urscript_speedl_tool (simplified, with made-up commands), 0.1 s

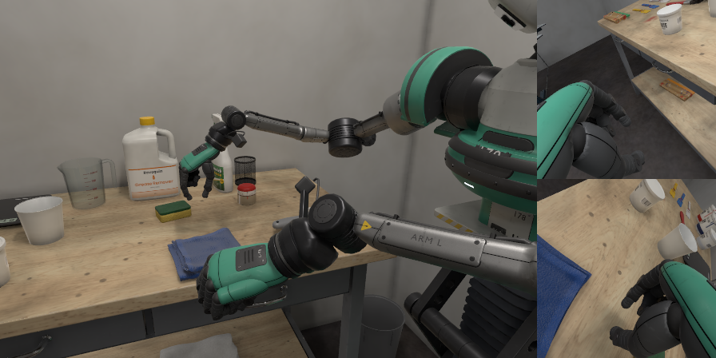R -189 347 866, -5 99 10, -92 -1 -40, 14, tips 15 26 125, 15 67 125, 6 43 74, -10 40 66, -21 39 60. L -67 343 433, -25 93 29, 97 21 14, 20, tips 15 -22 124, 15 -71 126, 6 -44 74, -10 -40 66, -22 -39 60. Camera 469, 0 33 94, 100 1 0

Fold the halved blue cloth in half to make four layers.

right: speedl(in_tool([0.143, 0.081, 0.084, 0.01, 0.27, 0.05]), a=5)
right: rq_move(217)
right: set_thumb([0.000, 0.000, 0.000])
right: set_index([0.000, 0.000, 0.000])
right: set_middle([0.000, 0.000, 0.000])
right: set_ring([0.000, 0.000, 0.000])
right: set_little([0.000, 0.000, 0.000])
left: speedl(in_tool([0.000, 0.000, 0.000, 0.00, 0.00, 0.00]), a=5)
left: rq_move(201)
left: set_thumb([0.000, 0.000, 0.000])
left: set_index([0.000, 0.000, 0.000])
left: set_middle([0.000, 0.000, 0.000])
left: set_ring([0.000, 0.000, 0.000])
left: set_little([0.000, 0.000, 0.000])
